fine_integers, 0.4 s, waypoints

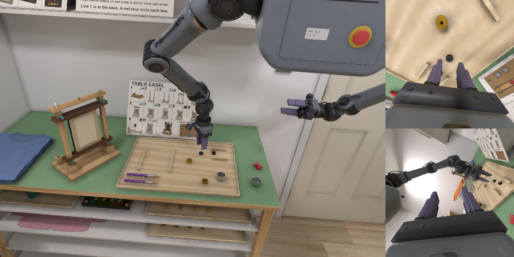R 325 -70 1106, -13 99 10, 48 15 -86, 56. L 315 292 864, 0 -1 -100, 84 54 0, 36. Base. Camera -726 264 1593, 85 6 -52, 10 -99 5
32456,-6966,110635,-14016,-4769,-3142,5616,31469,29165,86428,15021,27545,-99,3603,0,0,0

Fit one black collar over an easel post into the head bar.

32434,-6971,110617,-14007,-4772,-3146,5616,31351,29157,81959,15013,27530,23,3603,0,17,1
